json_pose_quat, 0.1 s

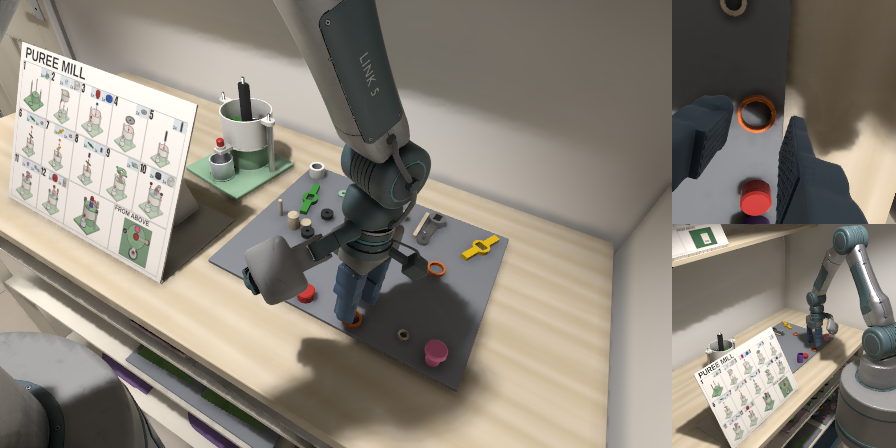R 429 -173 54, -12 3 -99, -98 17 13, 37. Base. Camera 113 -322 546, 64 36 -68, 54 -84 6
{"arm": {"position": [0.429, -0.173, 0.054], "rotation": [0.037, 0.640, -0.765, -0.051], "gripper": 0.037}, "base": [0.000, 0.000, 0.000]}

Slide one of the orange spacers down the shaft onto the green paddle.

{"arm": {"position": [0.430, -0.173, 0.041], "rotation": [0.037, 0.640, -0.766, -0.046]}}
